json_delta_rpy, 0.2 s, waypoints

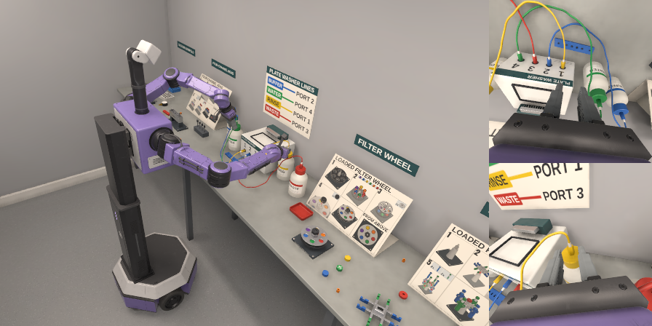R 668 -389 204, 85 38 -37, 41 -91 0, 30. L 542 -66 236, 38 -1 -93, 2 100 0, 30. Base. Camera -419 -1431 1108, 51 65 -56, 81 -59 5

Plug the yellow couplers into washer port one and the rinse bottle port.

{"right": {"position": {"x": -25.0, "y": -11.0, "z": 55.7}, "rotation": {"roll": 0.6, "pitch": 0.0, "yaw": 0.2}, "grip": 0.33}, "left": {"position": {"x": -0.2, "y": 0.1, "z": 28.1}, "rotation": {"roll": 0.1, "pitch": 0.0, "yaw": 0.2}}, "base": {"forward": -0.3, "left": 0.0, "turn_left": 0.0}}
